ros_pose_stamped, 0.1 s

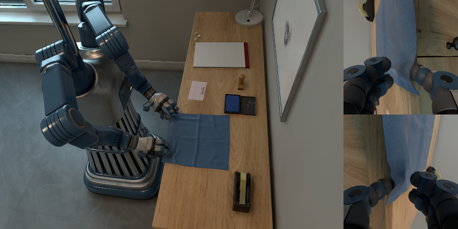R 407 -303 822, 86 7 -50, 50 0 86, 24, tips 0 -25 116, 15 22 117, -15 23 117. L 407 -100 822, 76 -48 -43, -50 0 -87, 24, tips 0 24 116, 15 -22 118, -15 -22 117. Camera 632 -872 1811, -17 60 -78, 98 17 -9
right_pose: {position: {x: 0.4066, y: -0.3030, z: 0.8222}, orientation: {x: 0.602, y: 0.623, z: 0.374, w: 0.331}}
right_gripper: {position: 0.0244}
right_thumb: {thumb_x: 0.0000, thumb_y: -0.0245, thumb_z: 0.1164}
right_index: {index_x: 0.0152, index_y: 0.0222, index_z: 0.1170}
right_middle: {middle_x: -0.0152, middle_y: 0.0229, middle_z: 0.1175}
left_pose: {position: {x: 0.4070, y: -0.0998, z: 0.8221}, orientation: {x: -0.506, y: 0.679, z: -0.496, w: 0.192}}
left_gripper: {position: 0.0237}
left_thumb: {thumb_x: 0.0000, thumb_y: 0.0240, thumb_z: 0.1159}
left_index: {index_x: 0.0153, index_y: -0.0224, index_z: 0.1176}
left_middle: {middle_x: -0.0149, middle_y: -0.0222, middle_z: 0.1175}

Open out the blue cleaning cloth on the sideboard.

right_pose: {position: {x: 0.4059, y: -0.3036, z: 0.8159}, orientation: {x: 0.602, y: 0.623, z: 0.374, w: 0.331}}
right_gripper: {position: 0.0236}
right_thumb: {thumb_x: 0.0000, thumb_y: -0.0243, thumb_z: 0.1166}
right_index: {index_x: 0.0147, index_y: 0.0225, index_z: 0.1169}
right_middle: {middle_x: -0.0153, middle_y: 0.0232, middle_z: 0.1168}
left_pose: {position: {x: 0.4061, y: -0.1004, z: 0.8156}, orientation: {x: -0.506, y: 0.679, z: -0.496, w: 0.192}}
left_thumb: {thumb_x: 0.0000, thumb_y: 0.0243, thumb_z: 0.1159}
left_index: {index_x: 0.0151, index_y: -0.0230, index_z: 0.1175}
left_middle: {middle_x: -0.0147, middle_y: -0.0224, middle_z: 0.1174}
